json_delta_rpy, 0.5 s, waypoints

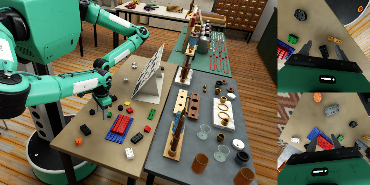R 451 -133 854, -1 -1 -100, -85 53 0, 50. L 324 74 779, 0 0 -100, -62 79 0, 82. Base. Camera 824 -684 1475, -27 76 -59, 92 38 8

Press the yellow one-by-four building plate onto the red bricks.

{"right": {"position": {"x": 33.6, "y": 114.9, "z": -39.6}, "rotation": {"roll": 0.3, "pitch": -0.3, "yaw": 0.0}}, "left": {"position": {"x": -37.2, "y": 33.4, "z": -18.3}, "rotation": {"roll": 0.2, "pitch": 0.0, "yaw": -11.8}}, "base": {"forward": -0.1, "left": -0.1, "turn_left": 0.0}}
